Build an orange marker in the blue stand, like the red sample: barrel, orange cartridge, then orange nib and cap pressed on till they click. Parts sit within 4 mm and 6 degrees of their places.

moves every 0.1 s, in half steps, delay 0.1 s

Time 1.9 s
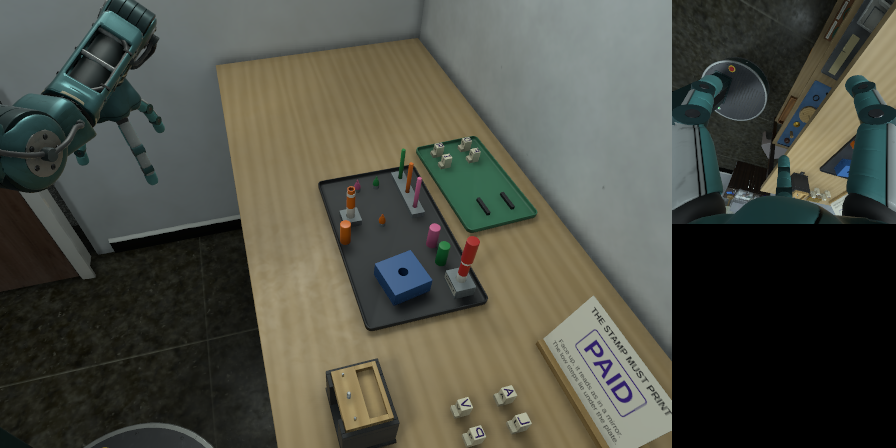C548 R407635413500600500599500516148t500416653i573542653m427542653e409583352

hold
R517500496499508498500t500506500i495497500m505497500
R541500490501520497500t500512500i490494500m510494500
R575500480500536496500t500511500i490494500m510494500
R606498468498550494500t500509500i491495500m509495500
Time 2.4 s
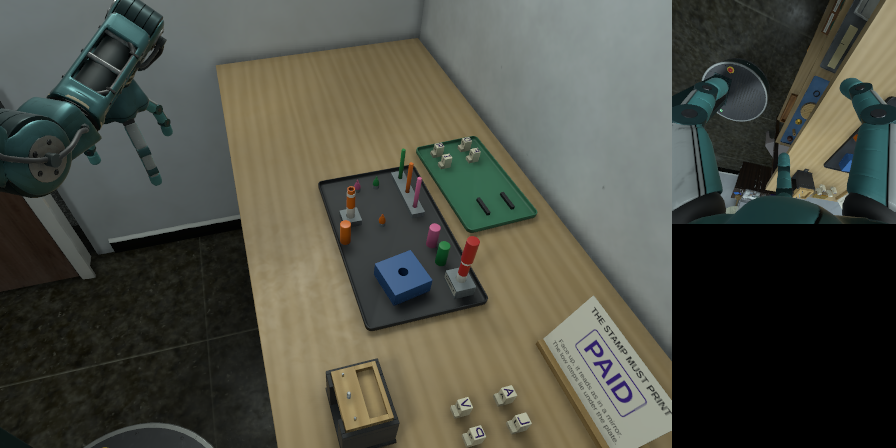C548 R415635411502600500600498503131t500426653i564537653m436537653e412585349

R621496456497560492500t500506500i491495500m509495500
R623496448497562492500t500505500i491495500m509495500
R617496442496564493500t500505500i491495500m509495500
R614496437497564495500t500507500i491495500m509495500
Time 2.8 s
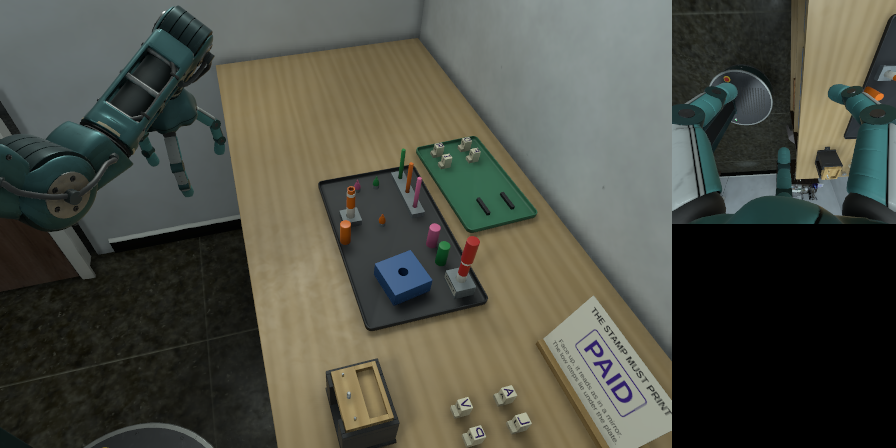C548 R440634401505600496591493460110t500433653i554531653m446531653e421588340

R610494430498564497500t500508500i491495500m509495500
R607494422498564497500t500508500i490494500m510494500
R603494416498564497500t500508500i490494500m510494500
R598494412499566498500t500508500i490494500m510494500
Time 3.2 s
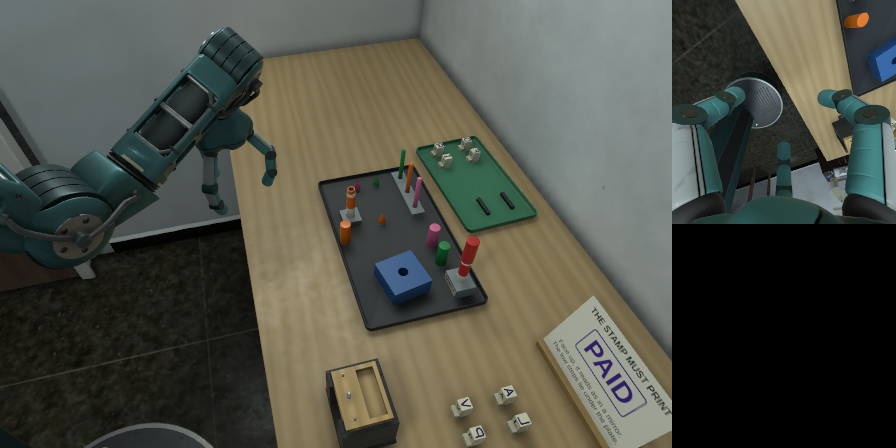C548 R463633385504600492563491423087t500443653i543525653m457525653e428591330

R593494408500566500500t500508500i490494500m510494500
R588494404502564499500t500508500i489494500m511494500
R584494397502562499500t500511500i489494500m511494500
R579494393502562499500t500512500i489493500m511493500
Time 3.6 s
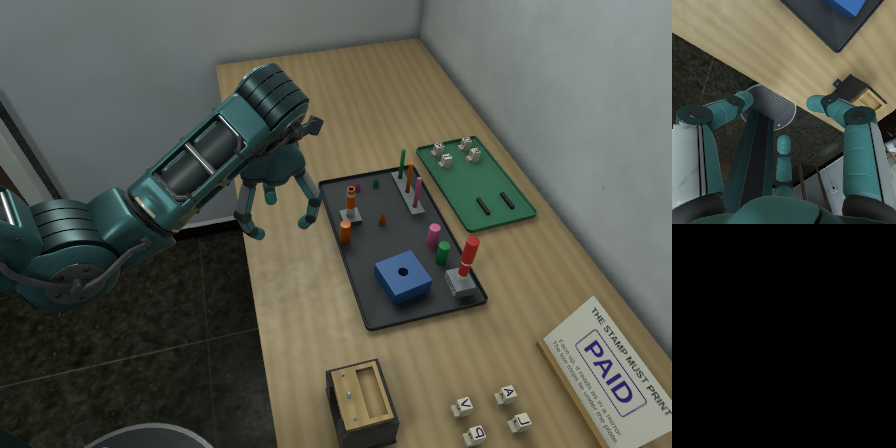C548 R482632365500600492521492403061t500454653i531518653m469518653e432594319

R572494390502562499500t500512500i495497500m505497500
R567494386503562501500t500513499i495497499m506497499
R563494384503560501500t500513499i496498499
R557496381503558498500t500505498i491495497m509495497
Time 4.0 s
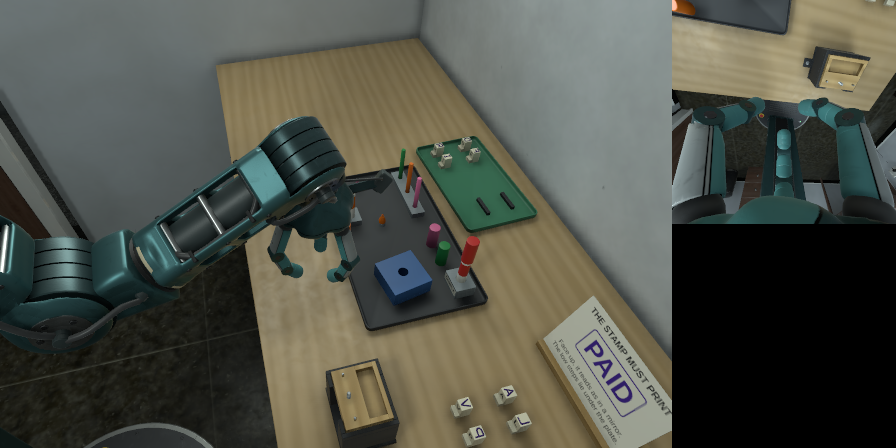C548 R496631341496600496477495403040t500470652i523514652m477513652e435595308

R550496378502556496500t500515494i477487489m523487489
R545496377502554496500t500503501i500500501m500500501
R539494375502550496500t500510498i491495496m508495496
R534496371502548496500t500496503i512507505m488507505
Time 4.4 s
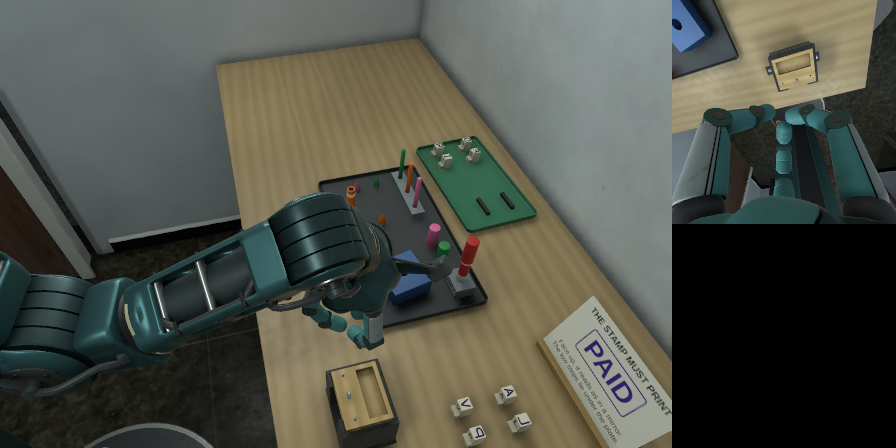C548 R506630316497600500441498419019t500478651i513508650m487508649e435595298

R525498387500540496500
R518498413498530497500
R510498449498518497500t500498501
R503498479
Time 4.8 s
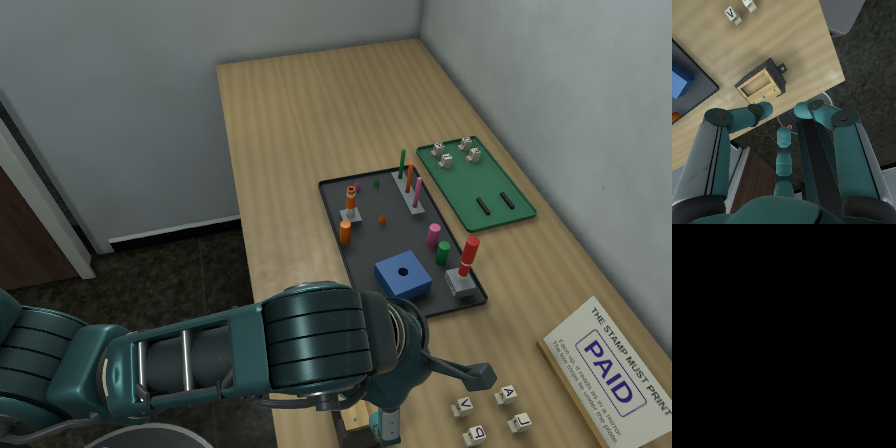C548 R510629297500600501424500435032t500475652i521512652m479512652e435595291

hold
hold
hold
B500500502
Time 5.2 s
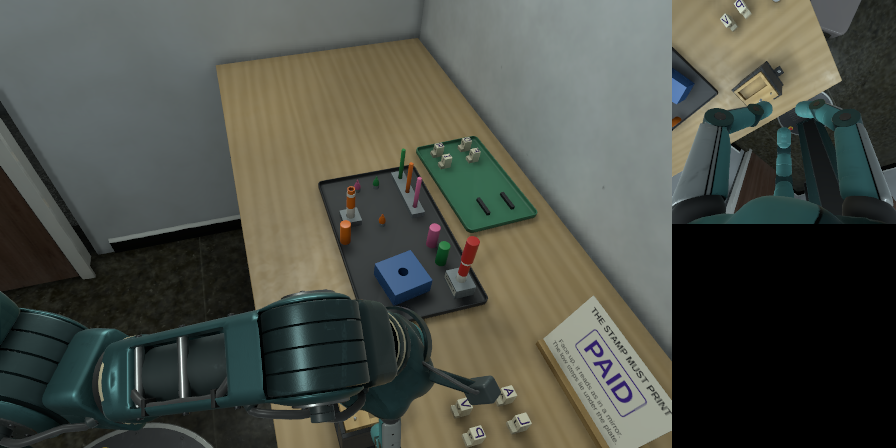C548 R510629296500600500424500435033t500475652i521512652m479512652e435596291

B500500508
B500500518
B500500527
B500500536
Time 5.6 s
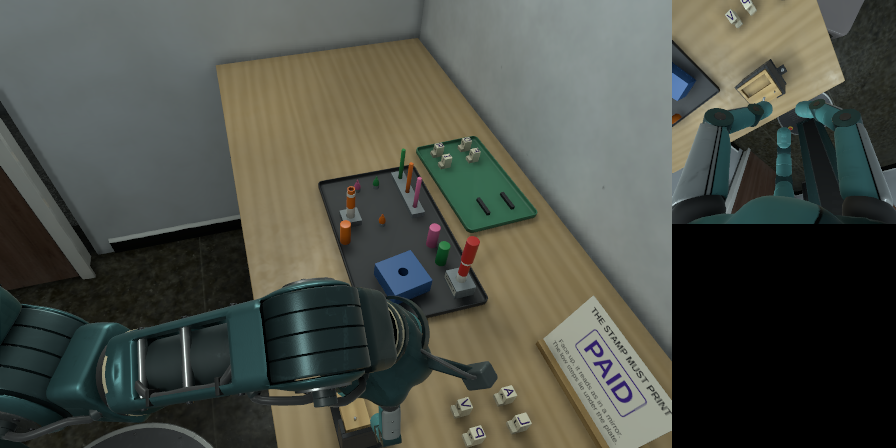C548 R509629302500600500427500432033t500475652i521512652m479512652e435596294

R499500503 B500500543
B500500551
R501500502 B500500558
B500500564
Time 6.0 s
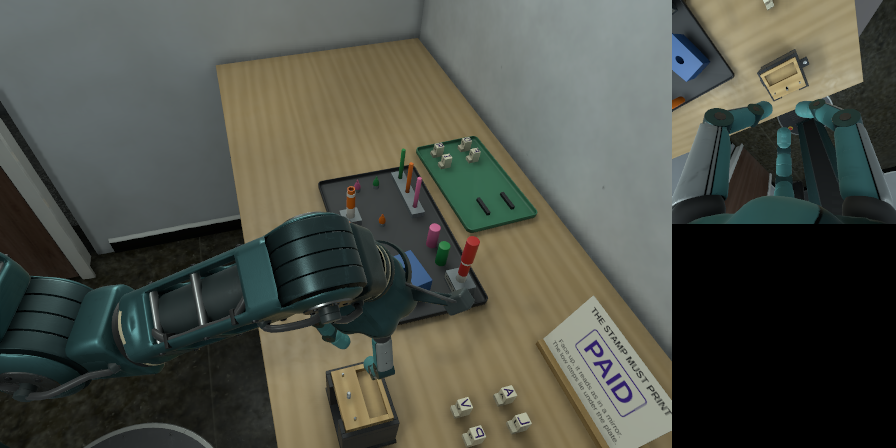C548 R507629321500600500437500422033t500475652i521512652m479512652e434596303

R499500503 B500500570
B500500574
B500500579
B500500582
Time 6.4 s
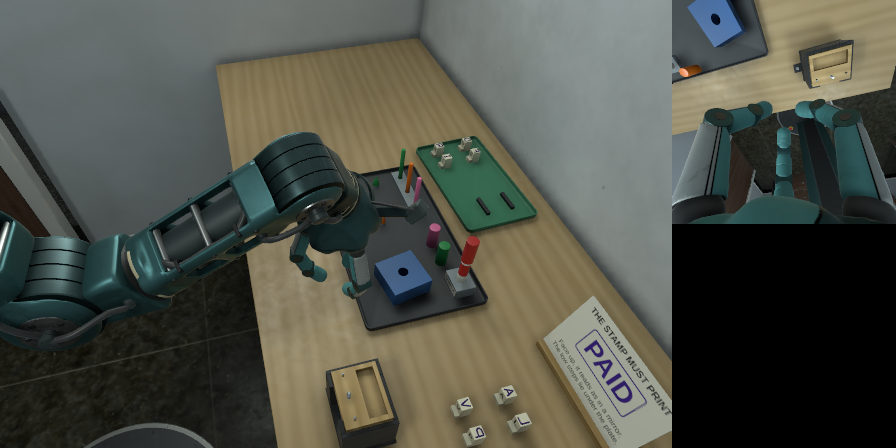C548 R498629349500600500455500411033t500475652i521512652m479512652e431596315

B500500585
B500500586
B500500587
B500500586
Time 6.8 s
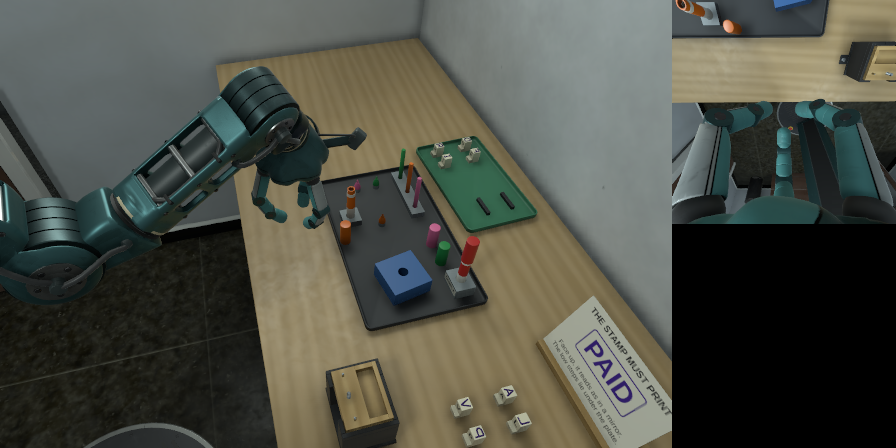C548 R480629377500600500478500402033t500475652i521512652m479512652e423596328

B500500585
B500500582
B500500579
B500500575
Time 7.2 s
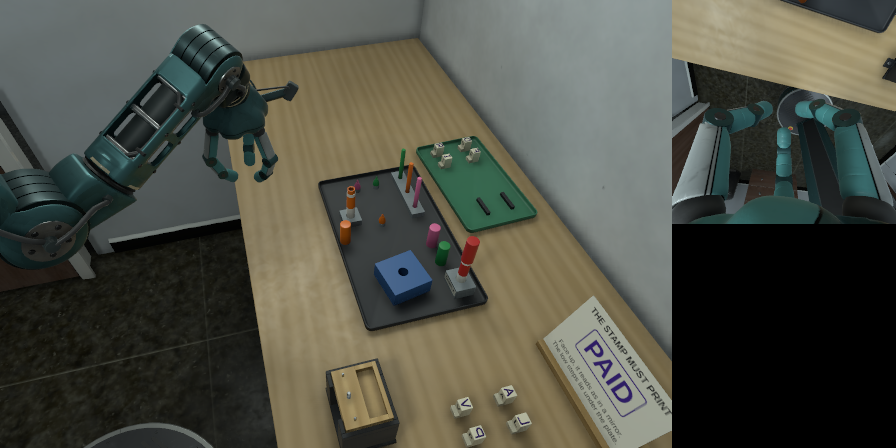C548 R457629400500600500502500400033t500475652i521512652m479512652e414596339

B500500570
B500500564
B500500557
B500500551
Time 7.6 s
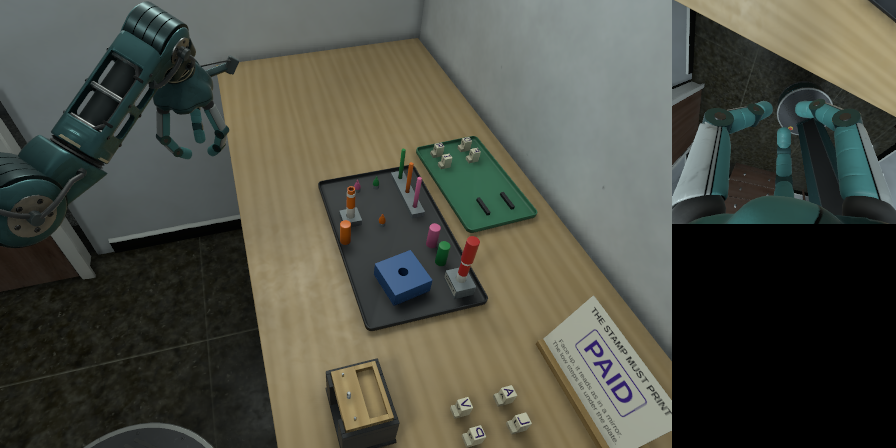C548 R435629413500600500521500402033t500475652i521512652m479512652e404596345

R502500499 B500500543
B500500535
B500500526
R502500499 B500500517
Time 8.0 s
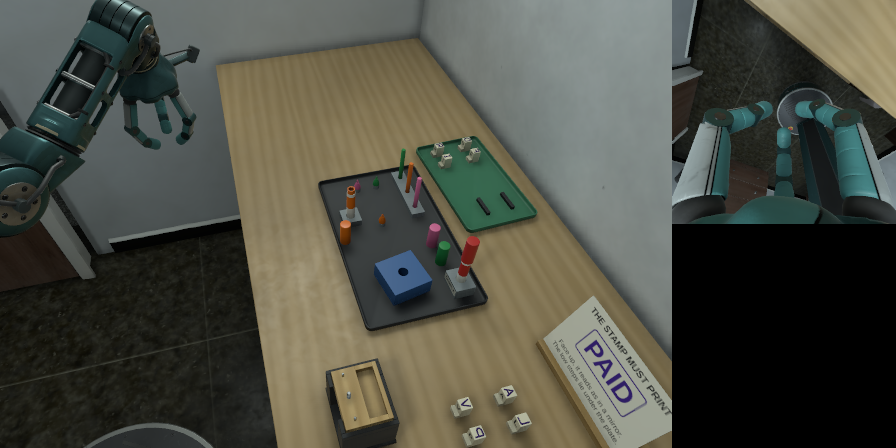C548 R422629419500600500532500405033t500475652i521512652m479512652e398596348

R503500498 B500500508
B503500498
B509500485
B517500470
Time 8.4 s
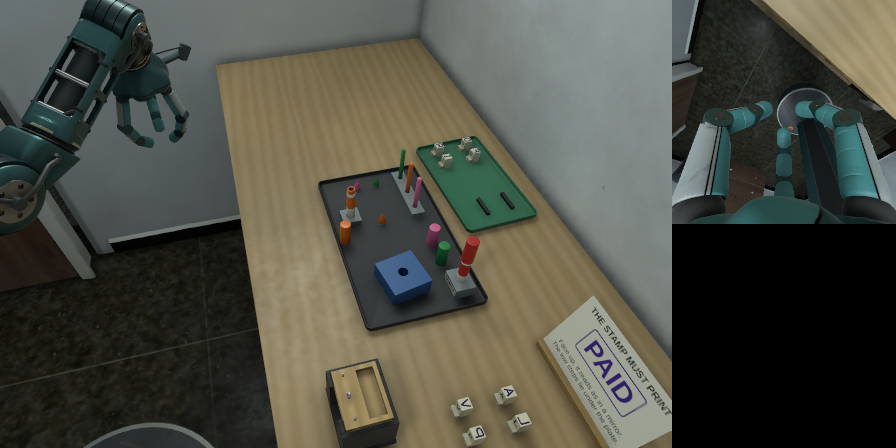C548 R422629420500600500532500405033t500475652i521512652m479512652e399596349

R503502505 B526499456
B533498444
R506504506 B539498435
B543497429
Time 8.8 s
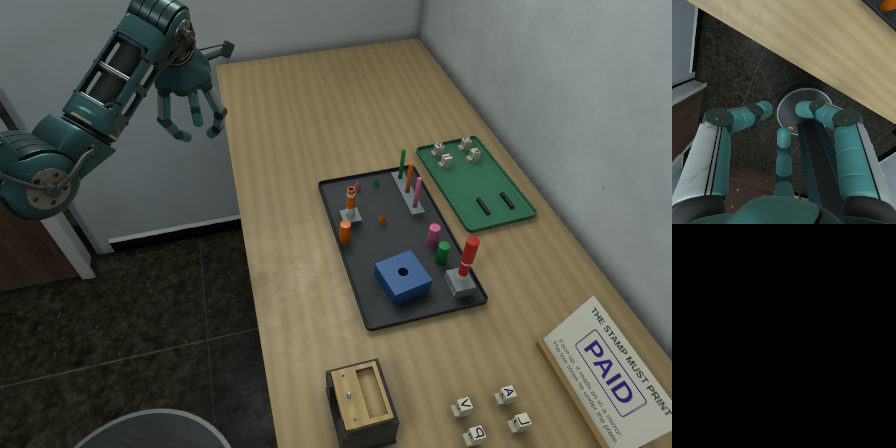C548 R444629424500600500517500401033t500475652i521512652m479512652e411595357

B546497424
B547496421
B546497423
B545497427
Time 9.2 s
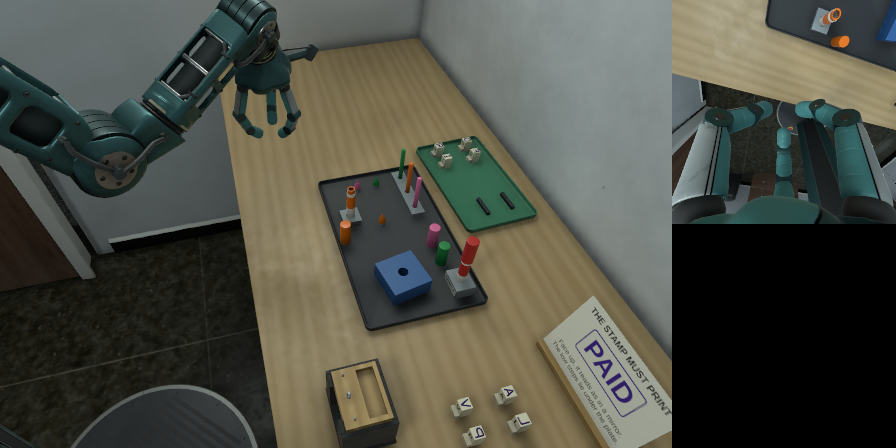C548 R478629423500600500494500400033t500475652i521512652m479512652e430595366

B541497433
B536498440
B529498452
B522499465
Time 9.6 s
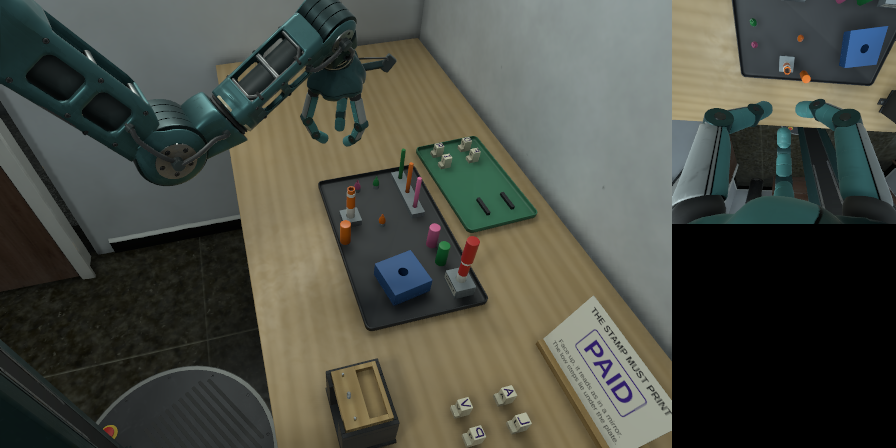C548 R505630418500600500477500403033t500475652i521512652m479512652e447595370

B513499478
R494496499
R493496500
hold
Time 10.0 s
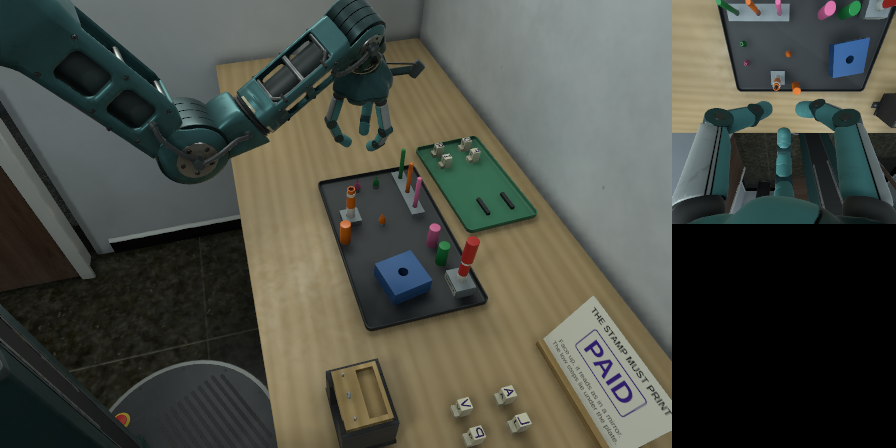C548 R510629416500600500473500404033t500475652i521512652m479512652e451595370

hold
hold
hold
hold
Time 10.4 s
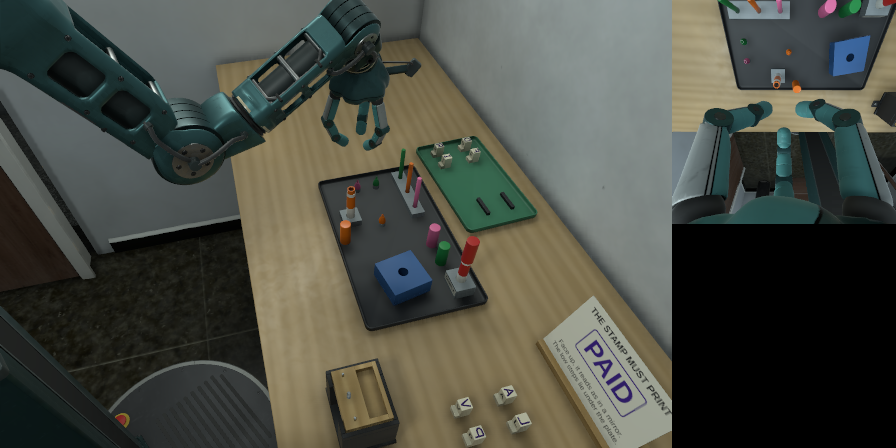C548 R510629416500600500473500404033t500475652i521512652m479512652e450596370

R500500500
hold
hold
hold
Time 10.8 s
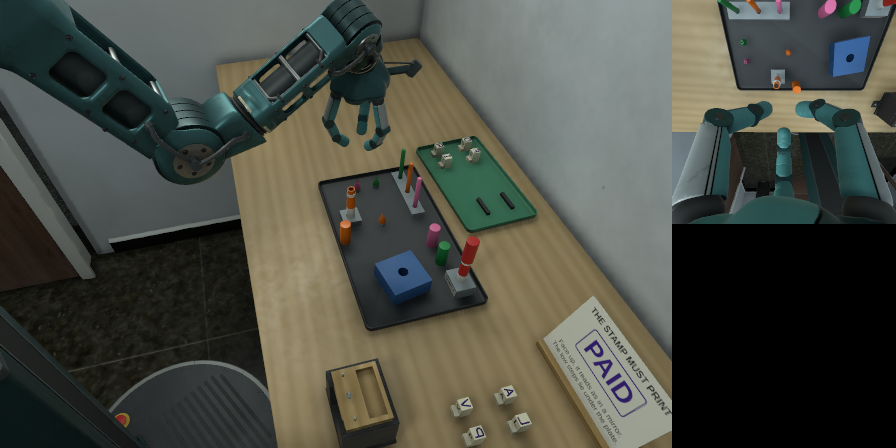C548 R509629416500600500473500404033t500475652i521512652m479512652e451595370

R500506500
R500516500e500516500
R500532500e500534500
R500546500e500544500
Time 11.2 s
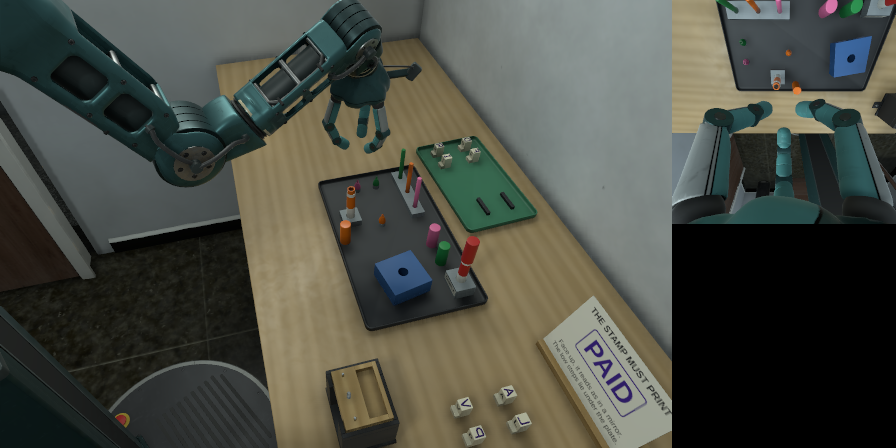C548 R510633416500600500473500404033t500475652i521512652m479512652e450599370

R500552500e497544499
R500550500e497544499
R500544500e500544500
R500542500e500544500
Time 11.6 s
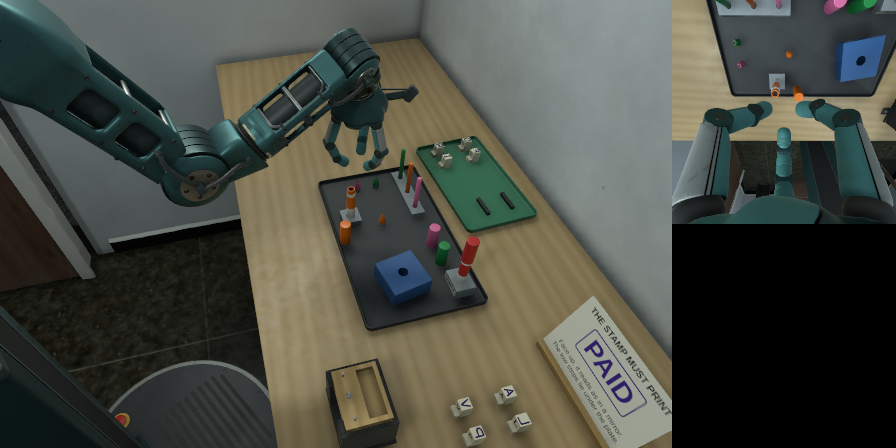C548 R510643416500600500473500404033t500475652i521512652m479512652e450608370

R500542500e500542500
R500542500e500542500
R500542500e500542500
R500534500e503542501
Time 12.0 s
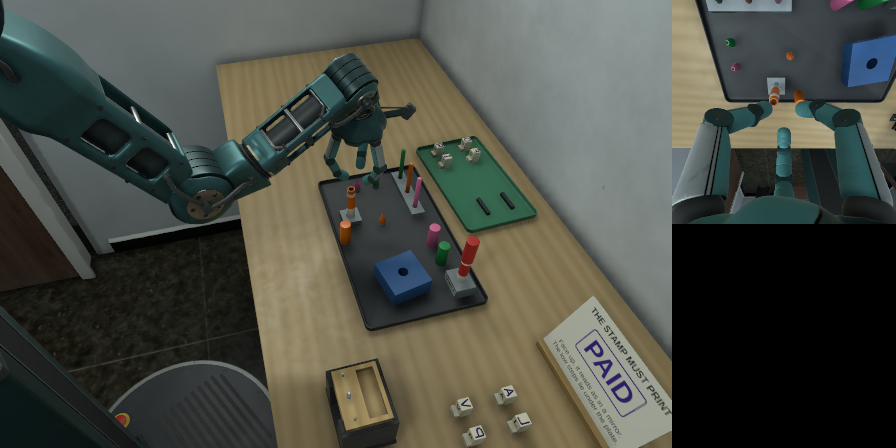C548 R510652416500600500473500404033t500475652i521512652m479512652e450617370

R500520500e504532502
hold
hold
hold
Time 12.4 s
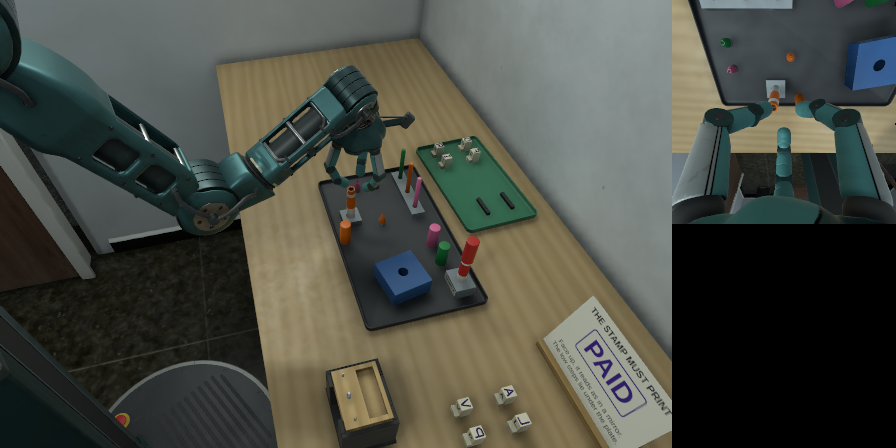C548 R510655416500600500473500404033t500475652i521512652m479512652e451621370

hold
hold
R490514514500502500500
R482528523500504500500
R483542522500504500500
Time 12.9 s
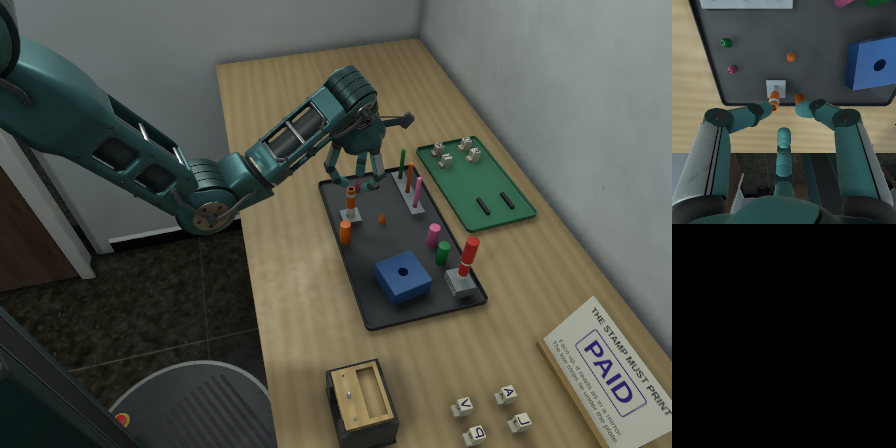C548 R509657417500600500472500404033t500475652i521512652m479512652e449622371

R492548510500504500500
R497548502
R500540500
R500524500
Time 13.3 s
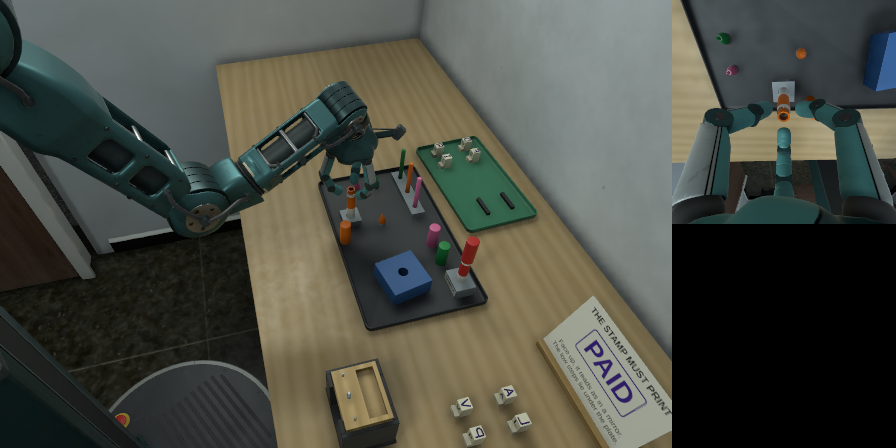C548 R507666420500600500470500405033t500475652i521512652m479512652e446623370

R500510500
hold
R500500500
Rt500503500i499499500m501499500
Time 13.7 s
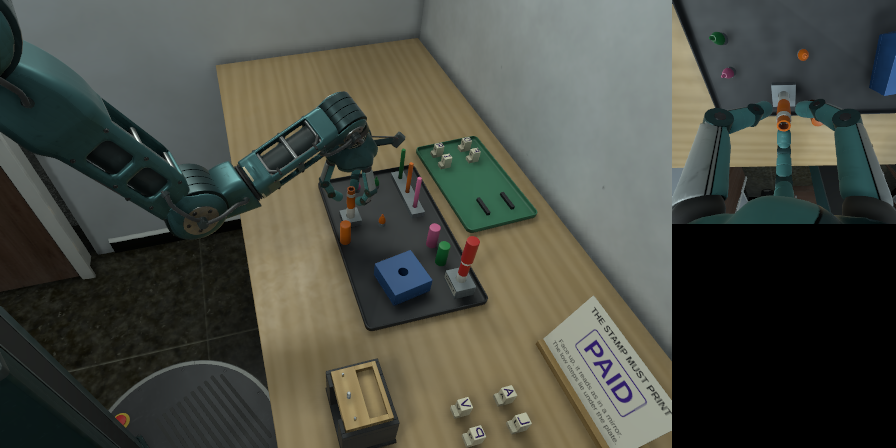C548 R507668420500600500470500405033t500475652i521512652m479512652e446623370

Rt500505500i497498500m503498500
Rt500505500
Rt500505500i497498500m503498500
Rt500505500i497498500m503498500
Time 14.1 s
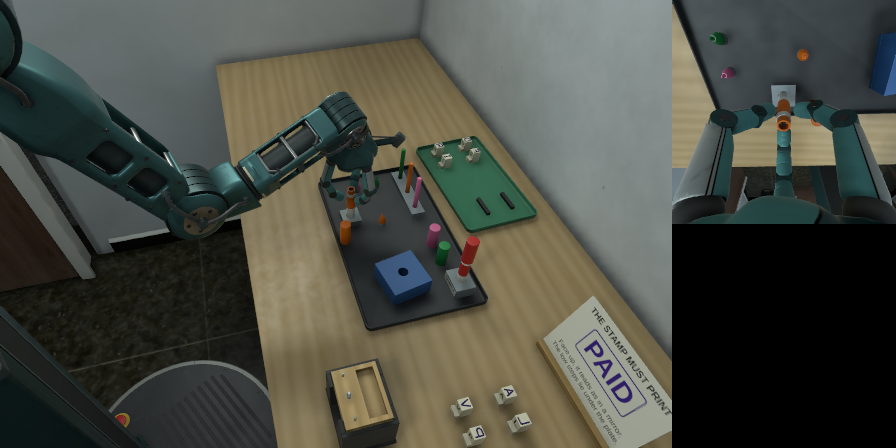C548 R507668420500600500470500405025t500481652i519511652m482511652e446623370

Rt500505500i497498500m503498500
Rt500505500i497498500m504498500
Rt500505500i496498500m504498500
Rt500505500m504498500
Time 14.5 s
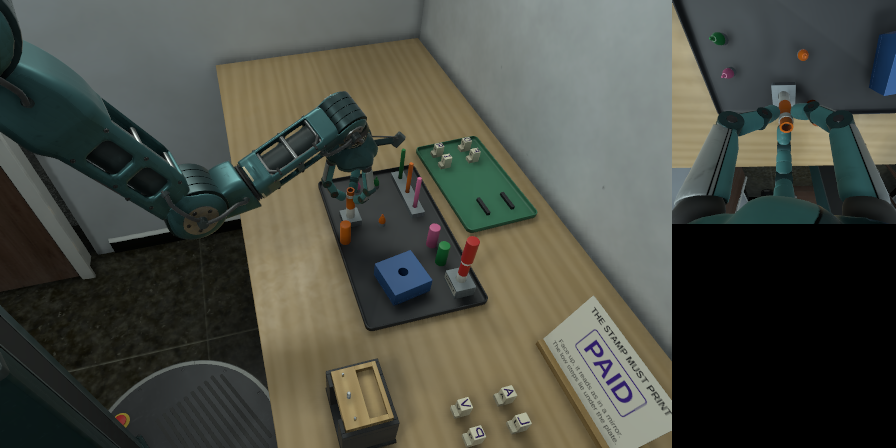C548 R507668420500600500470500405016t500486653i516509652m485509652e446623370

Rt500501500i499500500m501500500
Rt500504498i495497497m506497497
Rt500508495i489494494m511494494
R500498500t500511494i486492492m514492492
R500482500
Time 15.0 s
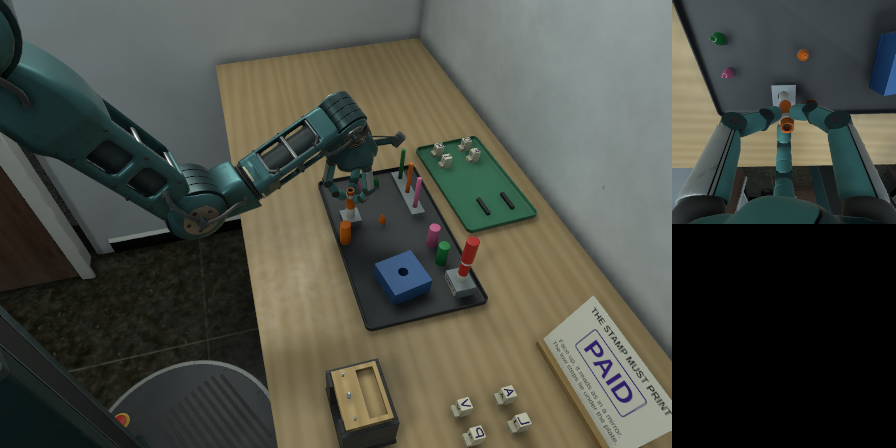C548 R507668420500600500470500405012t500489652i514508652m486508652e446623370

R502462499t500509495
R505438492i487493493
R510426482
R525434458t500508496
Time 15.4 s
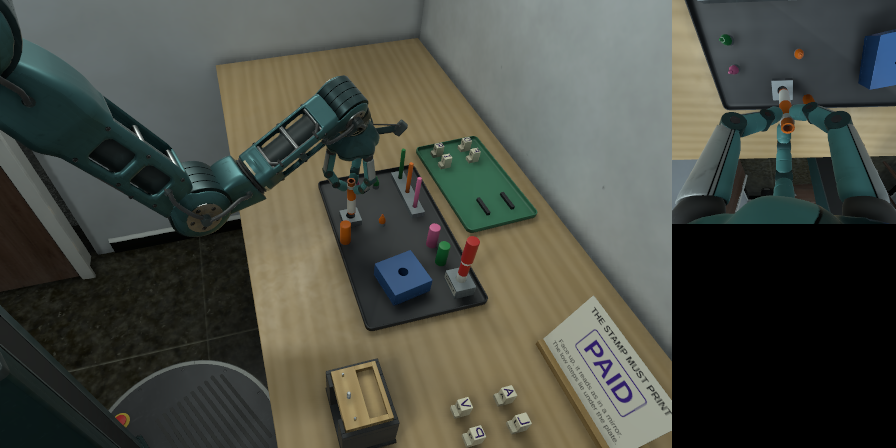C548 R508657418500600500470500405012t500489651i514508652m487508652e449622370

R540456432
R549482417
R552502410
R552516410
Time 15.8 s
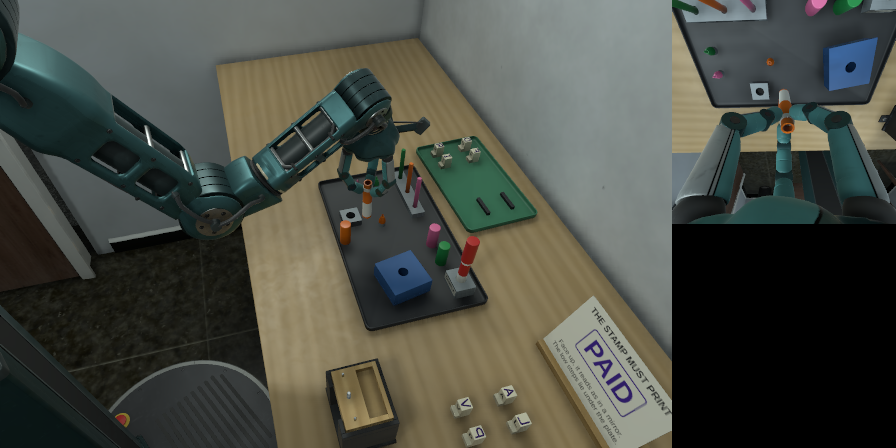C548 R517651402500600500470500405012t500489652i514508652m487508652e455620365

R551522413
R549522417
R545520422
R537514436
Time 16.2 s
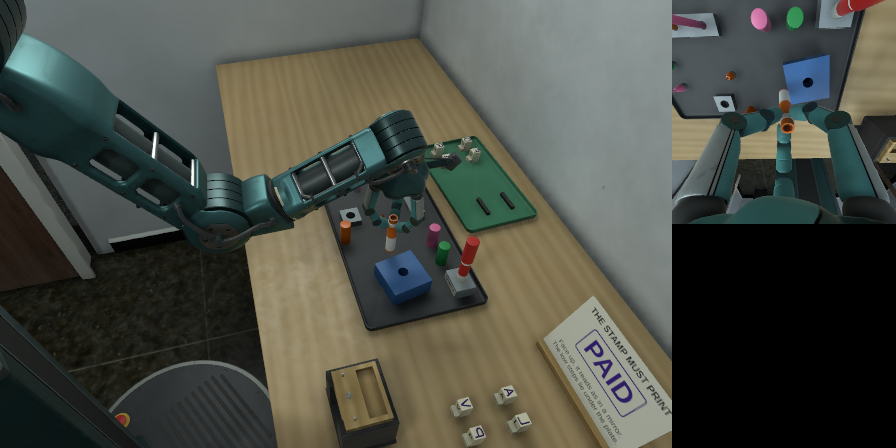C548 R527656385499600500470500405012t500489652i514508652m487508652e460618358

R527508452
R513504475
R505500492i487493493m513494493
hold
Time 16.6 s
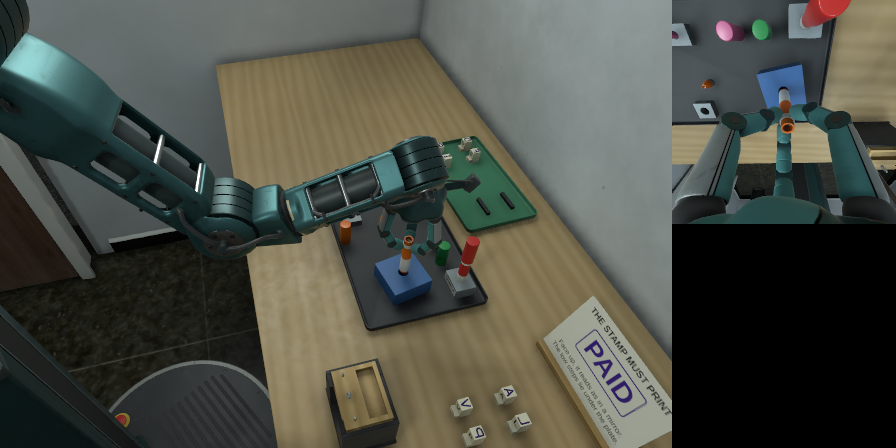C548 R531657378500600500470500405012t500489652i514508652m487508652e462617355

Ri487493493m513494493
Ri487493493m513494493
R500504504496500500500i487493493m513494493
R499506510492500503500i486493493m513494493
